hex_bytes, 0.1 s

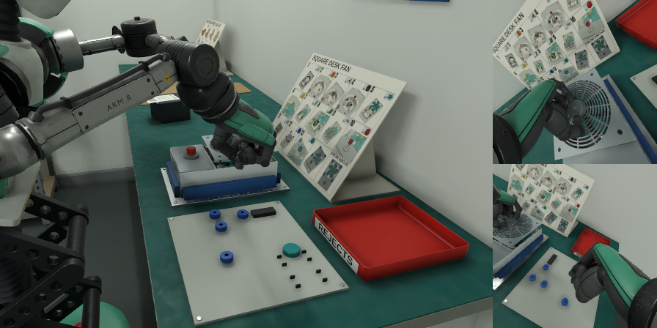R -6 266 581, -13 96 27, 91 1 41, 0, tips 21 44 80, 17 47 124, 6 43 75, -10 40 66, -22 39 60. L -15 344 871, 0 100 0, -91 -1 -41, 18, tips 17 -23 107, 17 -68 107, 6 -45 62, -10 -43 55, -22 -42 51. Base. Camera 433, 1 42 91, 100 -2 0

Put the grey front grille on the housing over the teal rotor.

800800800800800800FFF8008008008008008008008008008008008008008008007FA7FA80A7D980D7E3F6E800800800800800800800800800800800800800800800800800800
